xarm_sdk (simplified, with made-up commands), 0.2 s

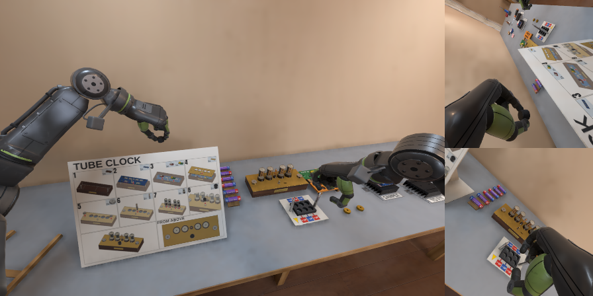R 481 -196 977, -1 -1 -100, 86 51 -2, 17, tips 17 24 106, 17 70 108, 6 44 74, -10 41 66, -22 39 60. L 531 323 1081, 39 14 -91, -39 92 -2, 7, tips 16 -30 124, 16 -60 126, 7 -45 63, -10 -43 56, -22 -42 51. Base. Camera 110 21 1328, 84 18 -52, 21 -98 0
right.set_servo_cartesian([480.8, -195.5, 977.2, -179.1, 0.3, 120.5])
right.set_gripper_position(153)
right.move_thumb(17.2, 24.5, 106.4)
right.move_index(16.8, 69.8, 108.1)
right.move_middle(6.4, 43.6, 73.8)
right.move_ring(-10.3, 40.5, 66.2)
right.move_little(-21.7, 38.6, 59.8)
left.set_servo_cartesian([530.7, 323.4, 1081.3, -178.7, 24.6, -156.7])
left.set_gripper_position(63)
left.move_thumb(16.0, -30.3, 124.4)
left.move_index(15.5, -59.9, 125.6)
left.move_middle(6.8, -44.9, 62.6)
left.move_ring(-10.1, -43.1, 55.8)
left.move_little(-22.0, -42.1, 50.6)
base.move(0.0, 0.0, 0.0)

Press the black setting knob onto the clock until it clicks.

right.set_servo_cartesian([480.0, -195.5, 977.6, -179.1, 0.4, 120.5])
right.set_gripper_position(156)
right.move_thumb(17.1, 23.9, 106.6)
right.move_index(16.6, 69.6, 108.0)
right.move_middle(6.4, 44.0, 73.1)
right.move_ring(-10.4, 40.6, 66.2)
right.move_little(-21.4, 38.6, 59.9)
left.set_servo_cartesian([529.8, 323.5, 1081.8, -178.7, 24.6, -156.7])
left.set_gripper_position(0)
left.move_thumb(17.0, -40.2, 121.7)
left.move_index(16.5, -50.7, 122.7)
left.move_middle(6.7, -45.1, 63.2)
left.move_ring(-10.2, -43.4, 55.7)
left.move_little(-21.7, -42.1, 50.5)
base.move(19.9, -55.2, 0.1)
